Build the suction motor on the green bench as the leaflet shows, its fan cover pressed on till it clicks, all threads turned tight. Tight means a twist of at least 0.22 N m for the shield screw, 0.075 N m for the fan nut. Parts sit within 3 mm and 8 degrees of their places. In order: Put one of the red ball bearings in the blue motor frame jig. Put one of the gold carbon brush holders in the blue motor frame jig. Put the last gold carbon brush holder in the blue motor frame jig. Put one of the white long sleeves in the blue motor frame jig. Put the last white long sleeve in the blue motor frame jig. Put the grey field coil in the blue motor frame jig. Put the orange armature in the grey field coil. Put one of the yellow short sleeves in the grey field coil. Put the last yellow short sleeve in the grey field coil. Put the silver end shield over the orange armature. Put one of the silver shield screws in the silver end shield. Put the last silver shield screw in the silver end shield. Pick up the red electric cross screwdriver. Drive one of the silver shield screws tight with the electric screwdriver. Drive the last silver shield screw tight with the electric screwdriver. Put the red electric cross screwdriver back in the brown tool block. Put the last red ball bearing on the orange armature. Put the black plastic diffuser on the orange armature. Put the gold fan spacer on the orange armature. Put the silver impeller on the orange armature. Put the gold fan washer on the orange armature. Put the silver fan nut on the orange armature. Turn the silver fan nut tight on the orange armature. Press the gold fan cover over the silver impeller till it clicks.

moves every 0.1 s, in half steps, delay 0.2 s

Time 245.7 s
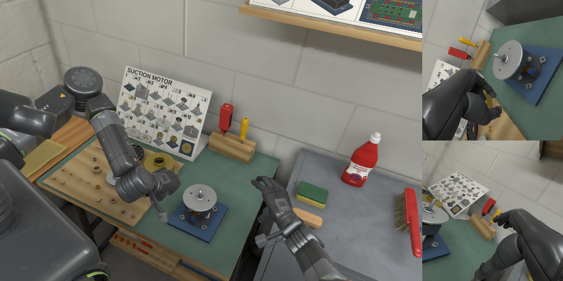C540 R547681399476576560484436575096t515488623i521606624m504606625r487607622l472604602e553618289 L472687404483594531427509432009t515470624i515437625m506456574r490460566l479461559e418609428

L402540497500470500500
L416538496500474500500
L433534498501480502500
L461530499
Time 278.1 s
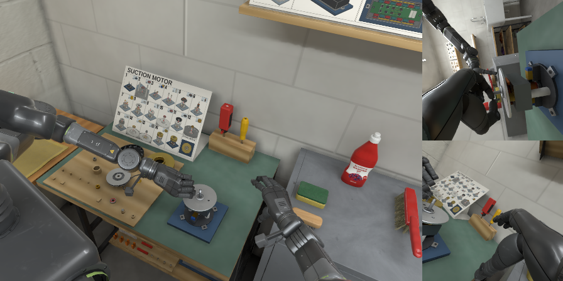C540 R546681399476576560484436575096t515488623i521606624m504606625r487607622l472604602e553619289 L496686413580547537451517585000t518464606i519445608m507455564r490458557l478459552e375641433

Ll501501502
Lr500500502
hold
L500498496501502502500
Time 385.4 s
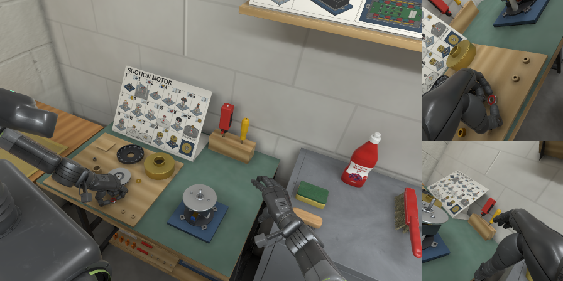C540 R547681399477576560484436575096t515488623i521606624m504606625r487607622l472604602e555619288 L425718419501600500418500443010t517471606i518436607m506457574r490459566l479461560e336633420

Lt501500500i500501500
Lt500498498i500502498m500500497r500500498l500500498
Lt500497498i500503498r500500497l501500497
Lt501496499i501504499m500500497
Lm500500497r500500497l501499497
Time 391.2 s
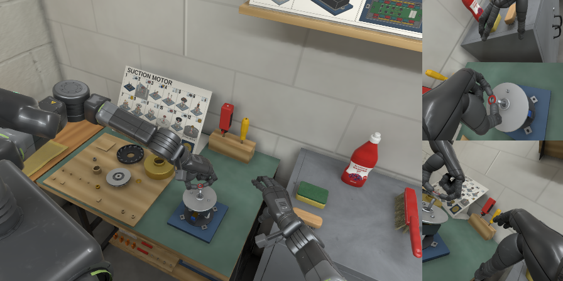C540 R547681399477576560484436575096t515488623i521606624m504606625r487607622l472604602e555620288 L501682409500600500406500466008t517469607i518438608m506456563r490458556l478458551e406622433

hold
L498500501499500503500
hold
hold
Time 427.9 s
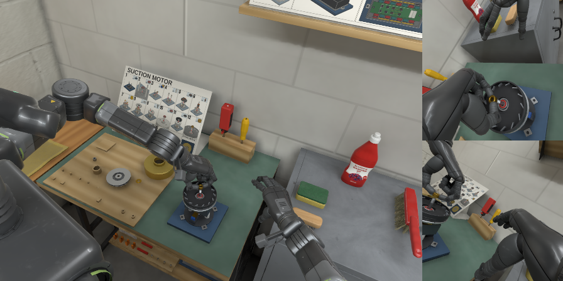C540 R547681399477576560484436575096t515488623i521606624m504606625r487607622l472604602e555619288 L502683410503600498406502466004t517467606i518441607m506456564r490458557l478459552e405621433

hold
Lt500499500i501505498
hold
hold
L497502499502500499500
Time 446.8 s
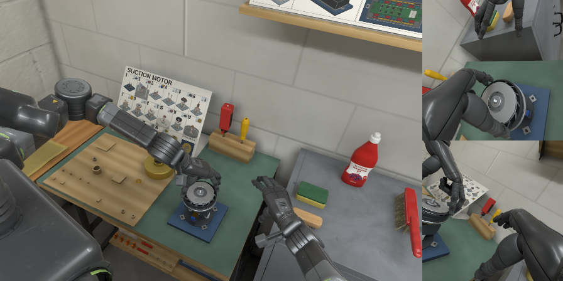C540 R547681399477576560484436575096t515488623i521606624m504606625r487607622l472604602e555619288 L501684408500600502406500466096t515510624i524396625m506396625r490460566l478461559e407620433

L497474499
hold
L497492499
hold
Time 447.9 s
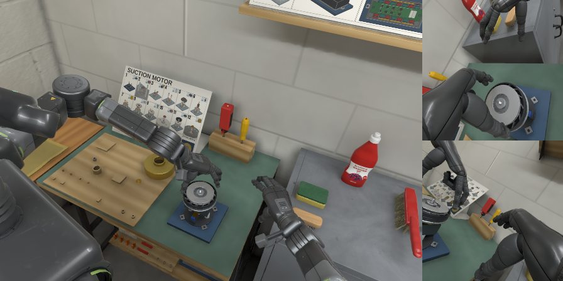C540 R547681399477576560484436575096t515488623i521606624m504606625r487607622l472604602e555619288 L501679409500600502406500466096t515510624i523396625m506398625r490460566l478461559e407618433

Lm502527461
hold
Lm500502493
Lm500500495
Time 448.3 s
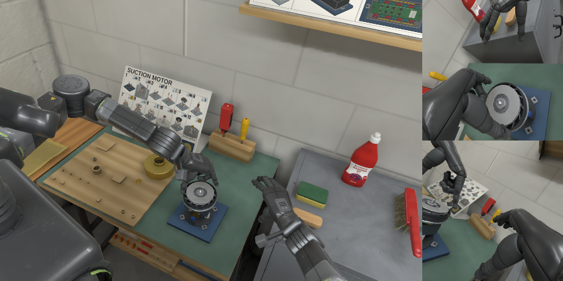C540 R547681399477576560484436575096t515488623i521606624m504606625r487607622l472604602e555619288 L501679408500600502406500466071t515512623i516397625m506455584r490460566l478461559e407618433

hold
L496498500t500494502i500502501
L487498505500494500500t500486502i500507501
L475498514500486500500t500484500i500512501
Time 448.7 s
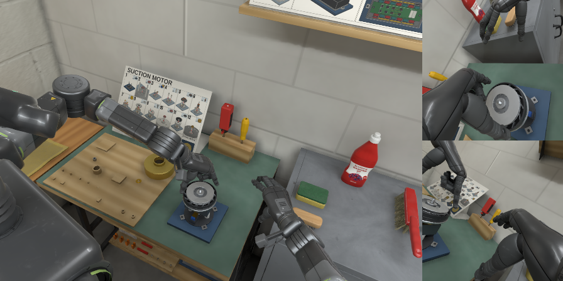C540 R547681399477576560484436575096t515488623i521606624m504606625r487607622l472604602e555619288 L501679408500600502406500466071t515512623i515397625m506456575r490460566l478461559e407618433

L452498529500470500500t500487496i500512497e468494508
L429498541500456500500t500490489i500510492e449494512
L408500553499442498500t501489484i500511485e436500512
L399504558499436498500t501490486i501511485e435502511
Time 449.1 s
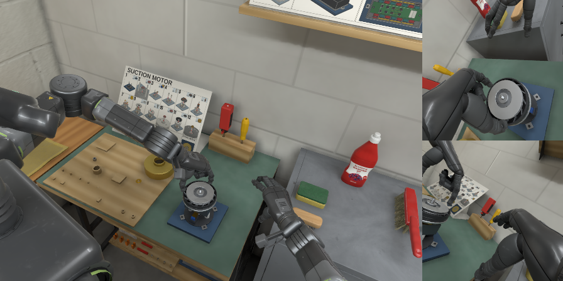C540 R547681399477576560484436575096t515488623i521606624m504606625r487607622l472604602e555619288 L497679411499600502410500457048t516495623i516409625m506456575r490460566l478461559e404618434

L395510562498432501500t501489492i501510490
L395514562498434501500t499495499i499498501
L397522561500434500500t499496499i500503498m500500498r500500499l501500499
L398534559501436502500t500499499i501505498m500501500r499500500l501500500e443520500
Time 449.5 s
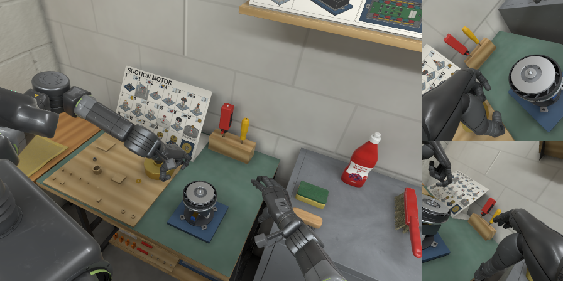C540 R547681399477576560484436575096t515488623i521606624m504606625r487607622l472604602e555620288 L478680423500600501435501424028t517482607i516424608m506456574r490460566l478461559e390618436

L399542558499436503500t501498499i501502497r500500501e451518498
L404544558500438500500t501498500i501503500m500500501r500500501e451522495
L417550548500440500500t500501500i500501500e461526496
L431552540500446500500t500502500i500501500e479526495
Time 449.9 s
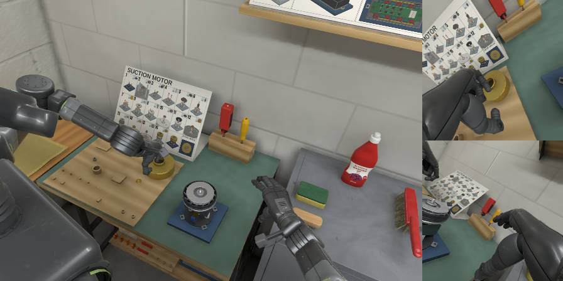C540 R547681399477576560484436575096t515488623i521606624m504606625r487607622l472604602e555619288 L458686435500600500475500403022t517479606i517427607m506457574r490460566l479461559e378622436

L451564527500464500500t500501500i499500500
L465576519501484502500t500497499i500503499m500500499r500500499l500500499
L480568509t500499500i500500501m500500499r500500499l499500500
L490548503500500500500t500498500i500502500l500500499
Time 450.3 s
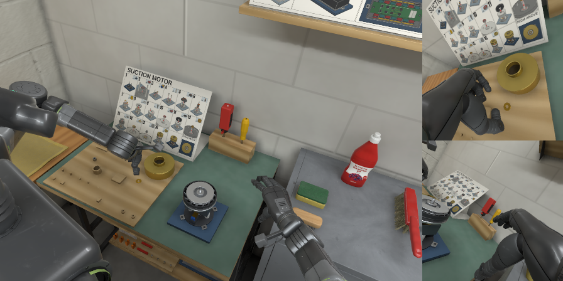C540 R547681399477576560484436575096t515488623i521606624m504606625r487607622l472604602e555619288 L444697443501600500510500401022t517479606i517428607m506456574r490460566l479461559e372627435

L497524499t500500501i500500501m500500501r500500501l500500501
Lt500499500m500500501r500500501
hold
hold
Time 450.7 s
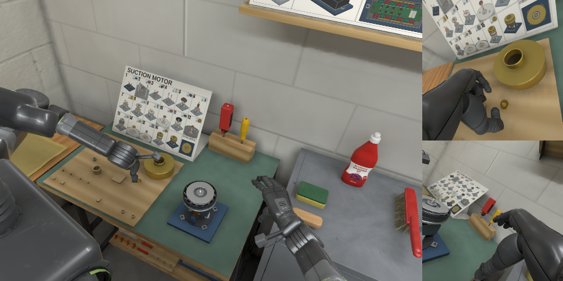C540 R547681399477576560484436575096t515488623i521606624m504606625r487607622l472604602e555619288 L441708445500600500512500401019t517477606i517430608m506456574r490460566l479461559e371633434

hold
L499508498
L500518496
L502532495
L501538497e515516498
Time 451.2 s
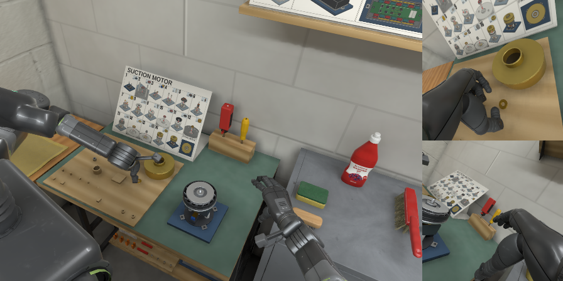C540 R547681399477576560484436575096t515488623i521606624m504606625r487607622l472604602e555619288 L442710444500600500512500401019t517476606i517430608m506456574r490460566l478461560e372633434

L499538498e512516498
L499526498e511510499
L499514498
hold
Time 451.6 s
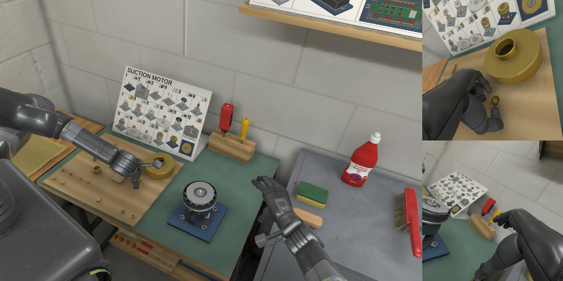C540 R547681399477576560484436575096t515488623i521606624m504606625r487607622l472604602e555619288 L442717444500600500512500401019t517476606i517430608m506456574r490460566l478461560e374636434

hold
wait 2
L500502496t501496500i501504501
hold
Li500504500
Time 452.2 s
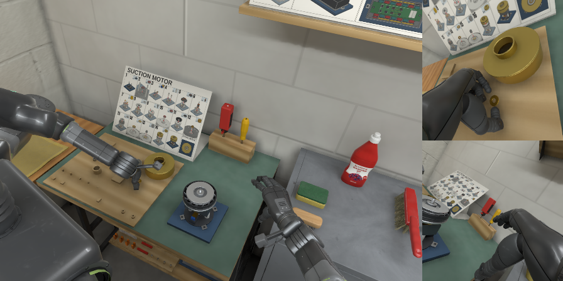C540 R547681399477576560484436575096t515488623i521606624m504606625r487607622l472604602e555619288 L442718444500600500512500401018t517476606i517430607m506456574r490460566l478461560e374637434

L500502496t500497500i500504500
Li500504500
L498502496t500498500i500504501
Lt500497500i500504501
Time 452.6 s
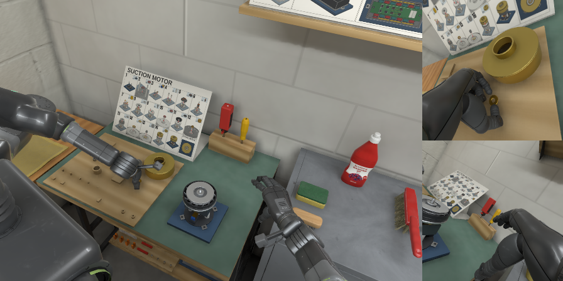C540 R547681399477576560484436575096t515488623i521606624m504606625r487607622l472604602e555619288 L442718444500600500512500401011t517472606i518435607m506456574r490460566l478461560e375637434

Li500504501
Lt500497501i500504501
Lt500500499i500501500
Lt501497498i501504498m500500497r500500498l501500498
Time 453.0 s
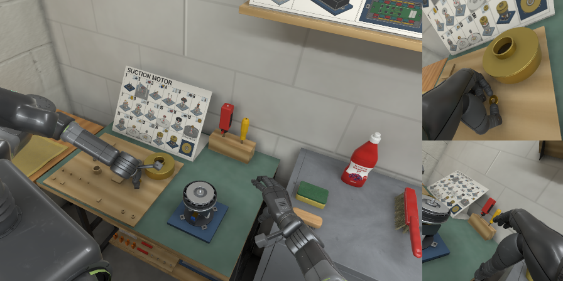C540 R547681399477576560484436575096t515488623i521606624m504606625r487607622l472604602e555619288 L442718444500600500512500401008t517470606i518438608m506456574r490460566l478461560e375637434

Lt501496498r500500497l501500497
Lm500500497
Lm500500497r500500497l501500497
Lt499497499m500500497r500500497
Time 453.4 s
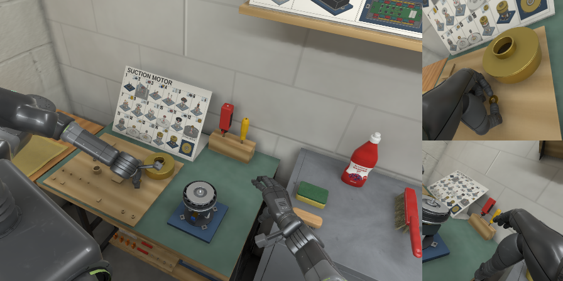C540 R547681399477576560484436575096t515488623i521606624m504606625r487607622l472604602e555619288 L442718444500600500512500401007t518469606i518439607m506456572r490460564l479461558e375637434

Lm500500497r500500497l500500498
Lm500500497r500500497l500500498
hold
L498502496m500500497r500499498l500499498
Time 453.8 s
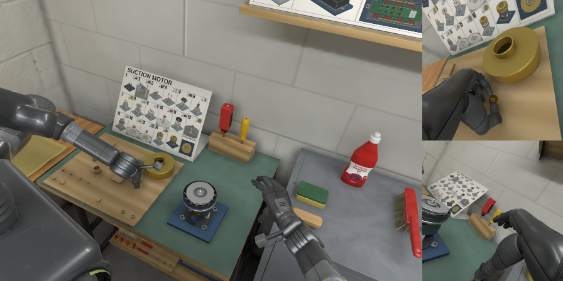C540 R547681399477576560484436575096t515488623i521606624m504606625r487607622l472604602e555619288 L442718444500600500512500401006t518469606i518438607m506456568r490460561l479461555e375637434

L498496496
L498490496
L499484498m500499499r499499499l500499499
L497482499
L497488499
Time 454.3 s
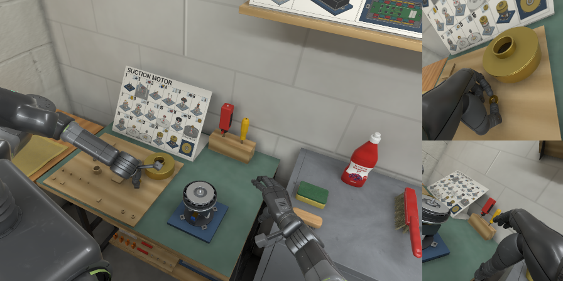C540 R547681399477576560484436575096t515488623i521606624m504606625r487607622l472604602e555619288 L442717444500600500512500401006t518469607i518439608m506456565r490459559l479460553e375637434

hold
L500496500
hold
hold
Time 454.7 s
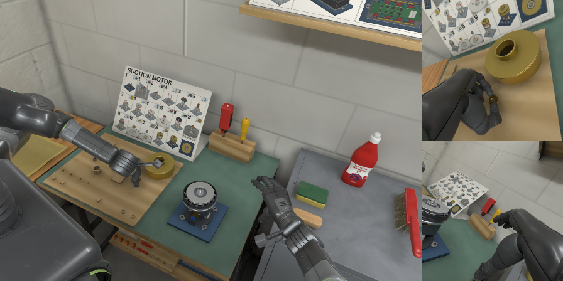C540 R547681399477576560484436575096t515488623i521606624m504606625r487607622l472604602e555619288 L442715443500600500512500401007t518469607i518439608m506455564r490459558l478459552e374636434

hold
L497486499
L499470498
L506442494
L516422487500502500500e506466506
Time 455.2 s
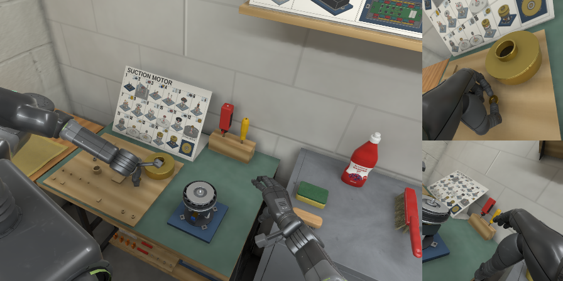C540 R547681399477576560484436575096t515488623i521606624m504606625r487607622l472604602e555619288 L442714444500600500512500401007t518469607i518439608m506455564r490459558l478459552e374635434

L529418482500510500500e517462506
L541428475500524500500e517464506
L555442467500542500500e521472505
L564452462500558500500e518474504
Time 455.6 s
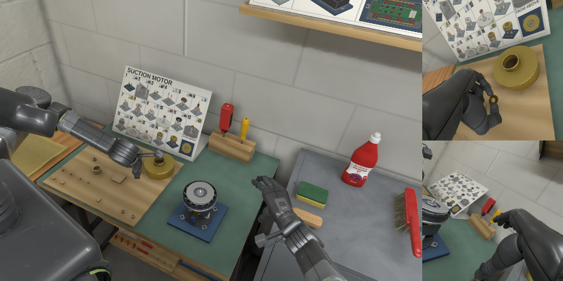C540 R547681399477576560484436575096t515488623i521606624m504606625r487607622l472604602e555619288 L445701442500600500510500400007t518469607i518439608m506455564r490459558l478459552e374629435

L577462453500566500500e531476503
L587466447500568500500
L596466442500568500500
L598466441499570498500
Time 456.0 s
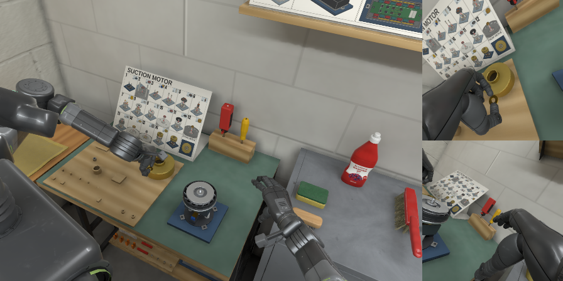C540 R547681399477576560484436575096t515488623i521606624m504606625r487607622l472604602e555619288 L458691435500600500474500403007t518469607i518439608m506455564r490459558l478459552e379624436

L596466442499568498500e554478498
L594466443499568498500e559472495
L596466442499568498500
L593468444499568498500
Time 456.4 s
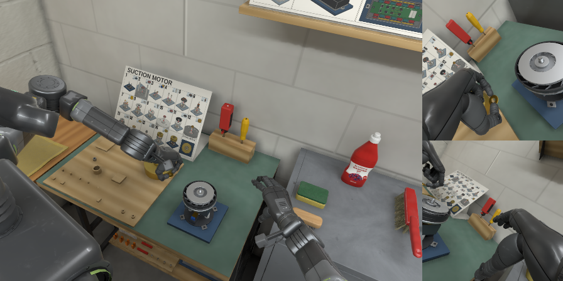C540 R547681399477576560484436575096t515488623i521606624m504606625r487607622l472604602e555619288 L478685423499600500433499426007t518469607i518439608m506455564r490459558l478459552e389620436

L581476453499558498500
L564490462499548498500
L534508479499526498500
L511520491499510498500e514510497
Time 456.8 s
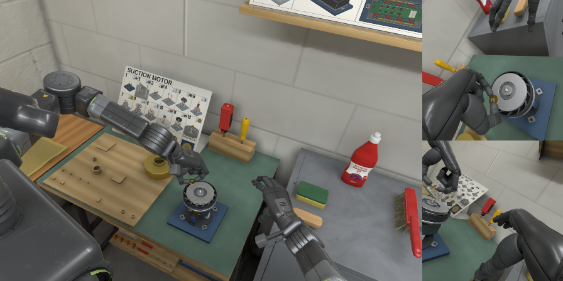C540 R547681399477576560484436575096t515488623i521606624m504606625r487607622l472604602e555619288 L497679412499600500407499463007t518469607i518439608m506455564r490459558l478459552e402616434

L499518498
hold
hold
hold
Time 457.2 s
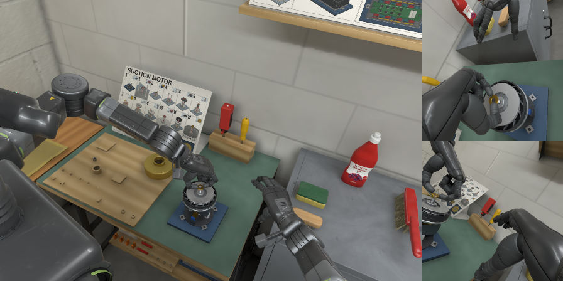C540 R547681399477576560484436575096t515488623i521606624m504606625r487607622l472604602e555620288 L501682409499600500403499475007t518469607i518439608m506455564r490459558l478459552e406618433

hold
hold
L496498502498500496500
L496500502496500493500
L496502502496500493500
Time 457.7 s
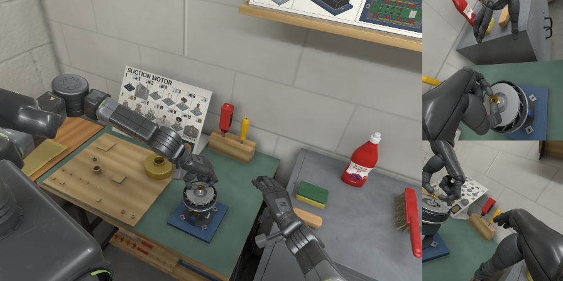C540 R547681399477576560484436575096t515488623i521606624m504606625r487607622l472604602e555620288 L502682409500600500403500475007t518469607i518439608m506455564r490459558l478459552e406618433

L498502501497500495500
L498500501498500496500
hold
hold
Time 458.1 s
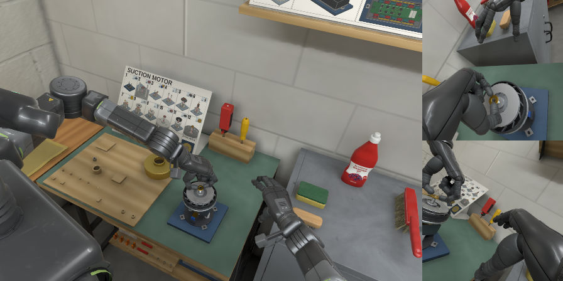C540 R547681399477576560484436575096t515488623i521606624m504606625r487607622l472604602e555620288 L502683410504600497403503475007t518469607i518439608m506455564r490459558l478459552e404620434

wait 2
L497502499
L499506498501500497500
L499510498
L497508499
hold
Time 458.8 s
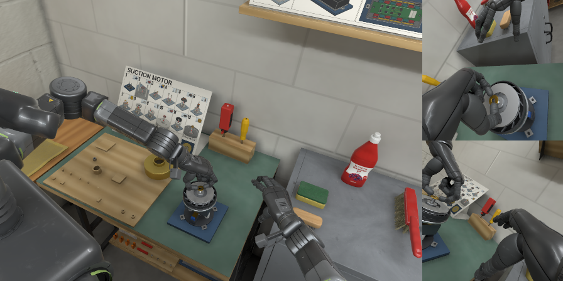C540 R547681399477576560484436575096t515488623i521606624m504606625r487607622l472604602e555620288 L502684410505600497403504475007t518469607i518439608m506455564r490459558l478459552e403621434

L497500499
L497500499
hold
hold
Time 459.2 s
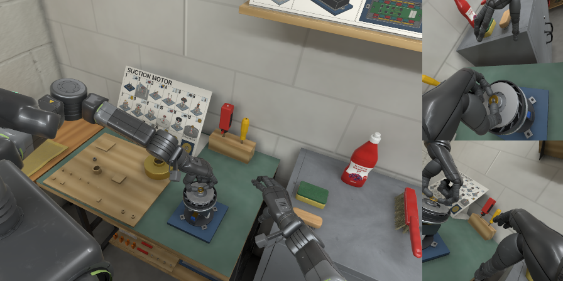C540 R547681399477576560484436575096t515488623i521606624m504606625r487607622l472604602e555620288 L502685410505600497403504475007t518469607i518439608m506455564r490459558l478459552e403622434

hold
L497502499
L497504499
L497508499
L498508501
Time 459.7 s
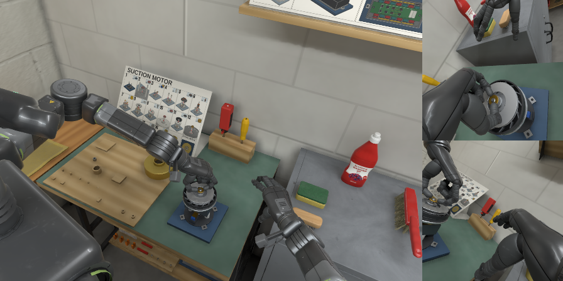C540 R547681399477576560484436575096t515488623i521606624m504606625r487607622l472604602e555620288 L502686410505600497403504475007t518469607i518439608m506455564r490459558l478459552e403622434

hold
hold
hold
Lt500499499i500502499
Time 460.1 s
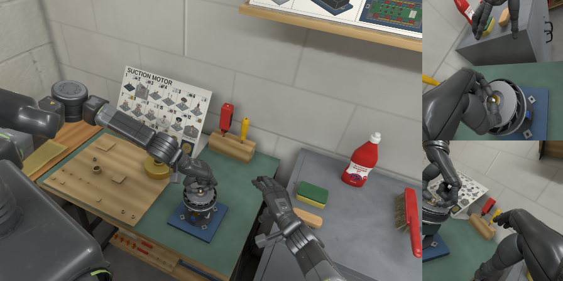C540 R547681399477576560484436575096t515488623i521606624m504606625r487607622l472604602e555620288 L502687410505600497403504475007t518469606i518438608m506455564r490459558l478459552e404623434

Lt499500500i500501500
Lt500501500i500499500
Lt500502500i500498500
Lt500503501i500497500
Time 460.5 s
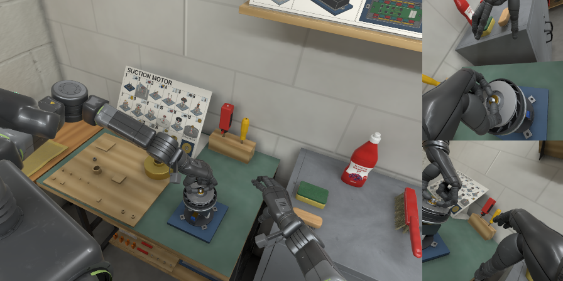C540 R547681399477576560484436575096t515488623i521606624m504606625r487607622l472604602e555620288 L502687410505600497403504475007t517469606i518438608m506455564r490459558l478459552e404623434

Lt500504500i500496500
Lt500505501
Lt500504500
Lt500501500m500501503r500500502l500500502
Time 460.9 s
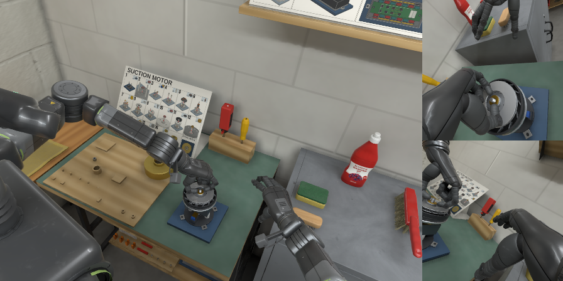C540 R547681399477576560484436575096t515488623i521606624m504606625r487607622l472604602e555620288 L502687410505600497403504475012t518472606i518435608m506455564r490459558l478459552e404623434

Lm500501504l500501502
Lt500499500
Lr500501502
Ll501500501
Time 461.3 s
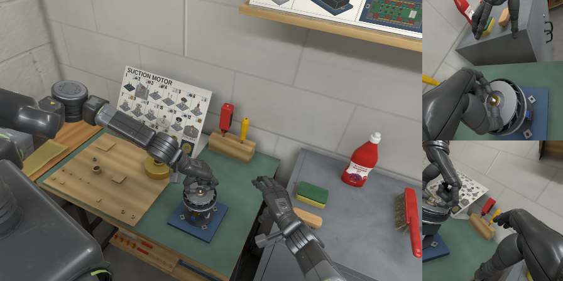C540 R547681399477576560484436575096t515488623i521606624m504606625r487607622l472604602e555620288 L502687410505600497403504475014t518474606i518434608m506456567r490459560l478460554e404623434

Lr500500501
hold
L497496499t500499500
L497484499
L492474502
L468472516501500502500i499500500m500500503r500500502l500500502
L438480532501500502500m500500504r500501503e438478511
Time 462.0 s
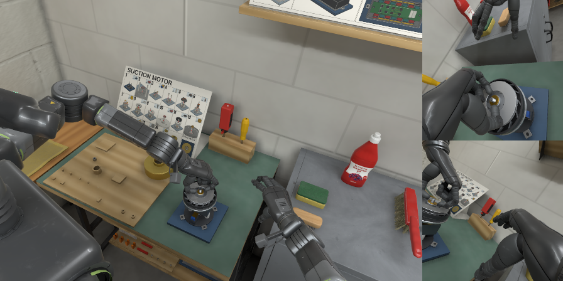C540 R547681399477576560484436575096t515488623i521606624m504606625r487607622l472604602e555620288 L502686410505600497403504475013t518473606i518434608m506456568r490459561l479460555e403623434

L412490548m500500505e411480513
L398498556r500500502l500500502
L392508557501500502500r500500502
L396504555m500500501
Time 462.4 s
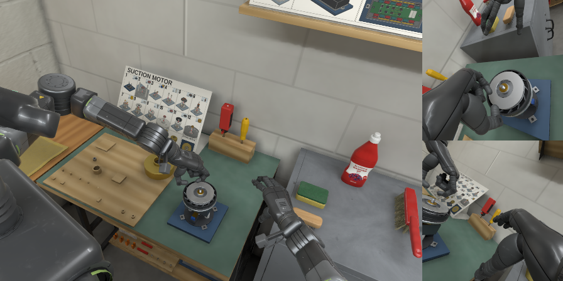C540 R547681399477576560484436575096t515488623i521606624m504606625r487607622l472604602e555619288 L492682415505600498403504475012t518472606i517434608m506457572r490460564l478460557e392618436

L396506555l500501501
L397508557499500503500e398492481
L395512558e401490474
L394514556l501500501
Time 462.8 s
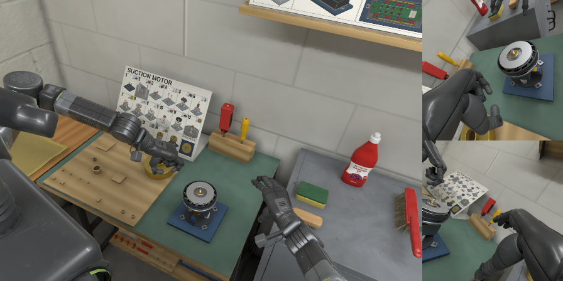C540 R547681399477576560484436575096t515488623i521606624m504606625r487607622l472604602e555619288 L471684427504600499403504475012t518472606i517434608m506457574r490460566l478460559e370619435

L397516554501502502500
L398520556
L397522557
L398524556501500502500
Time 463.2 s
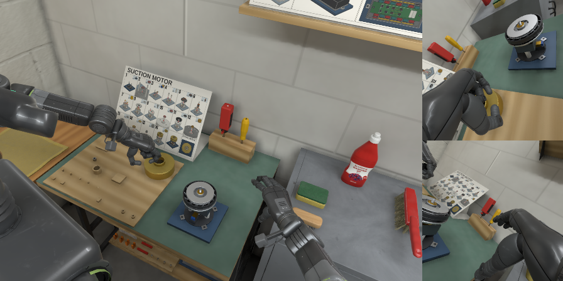C540 R547681399477576560484436575096t515488623i521606624m504606625r487607622l472604602e555619288 L450687438503600499403503475012t518472606i517434608m506457574r490460566l479461560e350618429

L397526554
L399528553501500502500
L400530555501500502500
L400532555
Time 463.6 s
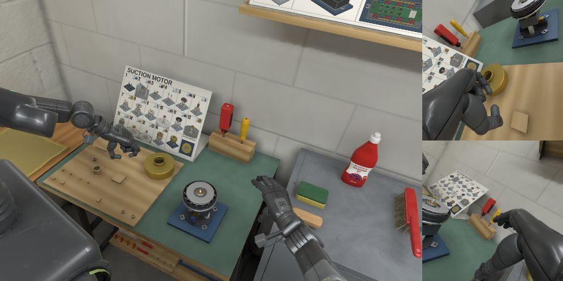C540 R547681399477576560484436575096t515488623i521606624m504606625r487607622l472604602e555619288 L430692450502600499403502475012t518472606i517434608m506457574r490460566l479461560e335620421

L400534555502500504500
L402532554
L408532548
L420530542501502502500
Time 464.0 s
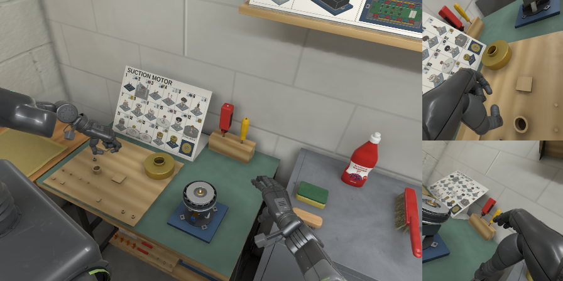C540 R547681399477576560484436575096t515488623i521606624m504606625r487607622l472604602e555619288 L410699461501600499403501475012t518472606i517434608m506457574r490460566l479461560e328622414

L451532527
L481528511
L498518501
hold
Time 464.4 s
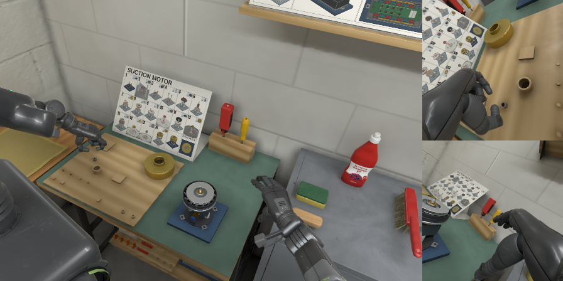C540 R546681399477576560484436575096t515488623i521606624m504606625r487607622l472604602e555619288 L394705470501600500403501475012t518472606i517434608m506457574r490460566l479461560e326623413

L501500497
hold
hold
hold
hold
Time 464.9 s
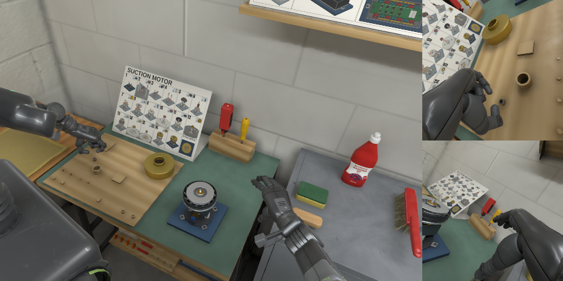C540 R546681399477576560484436575096t515488623i521606624m504606625r487607622l472604602e555619288 L393708470500600500403500476012t518472606i517434608m506457574r490460566l479461560e327623414

hold
L501496497
L503496496
hold
hold
L502498499
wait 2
L501508497500498500500
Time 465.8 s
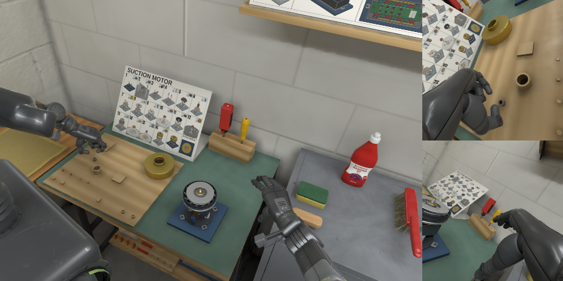C540 R546681399477576560484436575096t515488623i521606624m504606625r487607622l472604602e555619288 L394708470500600500403500476012t518472606i517434608m506457574r490460566l479461560e327623414

L501518497500496500500e507498508
L503532496
L504538498
L501538497500498500500
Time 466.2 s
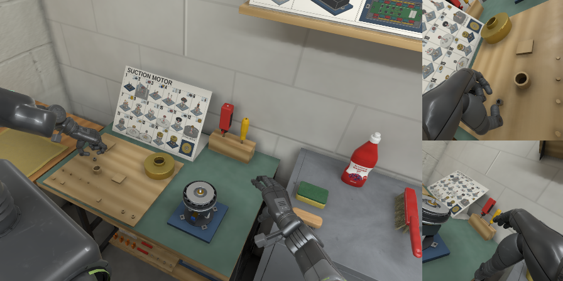C540 R546681399477576560484436575096t515488623i521606624m504606625r487607622l472604602e555619288 L394711470500600500403500474012t518472606i517434608m506457574r490460566l479461560e328623414

L499526498
L501512497
hold
hold
